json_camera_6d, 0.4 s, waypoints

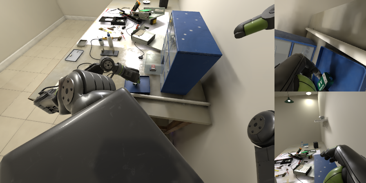R 163 -126 112, -48 -25 84, 52 -85 5, 96, tips 15 -12 123, 21 106 124, 4 106 125, -13 107 122, -28 104 102. L -8 -69 609, 28 11 95, -89 -33 30, 12, tips 15 -27 124, 15 -63 125, 6 -45 63, -10 -43 56, -22 -42 51. Camera 1272, 0 -52 -85
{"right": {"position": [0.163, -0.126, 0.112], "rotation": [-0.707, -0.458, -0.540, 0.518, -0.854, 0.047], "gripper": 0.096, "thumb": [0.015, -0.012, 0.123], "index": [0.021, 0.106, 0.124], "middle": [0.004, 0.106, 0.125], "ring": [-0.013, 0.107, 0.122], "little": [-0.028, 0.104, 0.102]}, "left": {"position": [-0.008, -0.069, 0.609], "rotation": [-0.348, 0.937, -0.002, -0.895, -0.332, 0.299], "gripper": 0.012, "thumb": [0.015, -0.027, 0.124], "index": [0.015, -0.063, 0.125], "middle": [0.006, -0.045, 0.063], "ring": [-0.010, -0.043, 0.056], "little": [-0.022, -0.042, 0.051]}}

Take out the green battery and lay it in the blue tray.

{"right": {"position": [0.163, -0.126, 0.112], "rotation": [-0.706, -0.458, -0.540, 0.518, -0.854, 0.047], "gripper": 0.096, "thumb": [0.015, -0.012, 0.123], "index": [0.021, 0.106, 0.124], "middle": [0.004, 0.106, 0.125], "ring": [-0.013, 0.107, 0.122], "little": [-0.028, 0.104, 0.102]}, "left": {"position": [-0.007, -0.063, 0.618], "rotation": [-0.348, 0.937, -0.001, -0.895, -0.332, 0.299], "gripper": 0.000, "thumb": [0.016, -0.042, 0.120], "index": [0.017, -0.050, 0.121], "middle": [0.006, -0.045, 0.063], "ring": [-0.010, -0.043, 0.056], "little": [-0.021, -0.041, 0.052]}}
